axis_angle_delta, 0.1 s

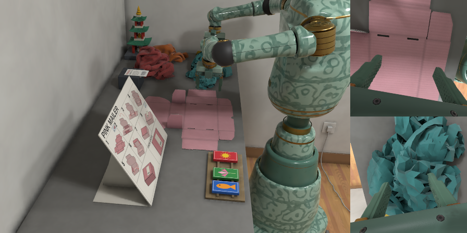R 401 -471 918, 0 13 -99, 99 15 2, 64. L 409 -46 919, -2 -17 -98, -100 8 0, 89. Base. Camera 395 1504 1659, 9 -86 -50, -99 -12 2

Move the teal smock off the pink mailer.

right position: 0.1 0.6 2.9
left position: 0.7 2.0 1.0; rotation: 0.23 -0.01 0.97 8.8
base: 0.0 0.0 0.0
